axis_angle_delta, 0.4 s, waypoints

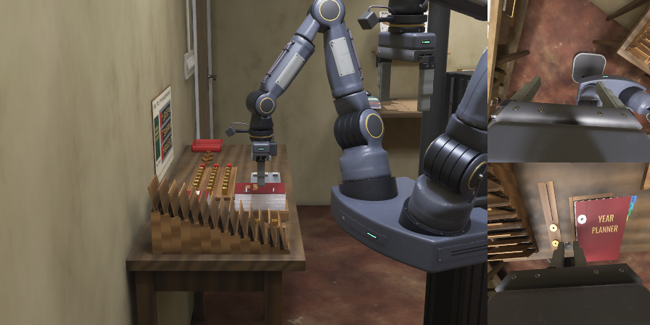R 324 -290 125, 1 0 -100, -40 -92 0, 17. L 302 327 444, 0 0 -100, 0 -100 0, 110. Base. Camera 981 1258 619, -35 -90 -25, -93 37 -1

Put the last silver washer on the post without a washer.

right position: -4.5 -1.4 0.8; rotation: -0.30 0.95 0.00 0.3; gripper: 1.1
left position: 0.0 0.0 0.0; rotation: 0.52 -0.85 -0.02 0.1
base: 0.0 0.0 0.0
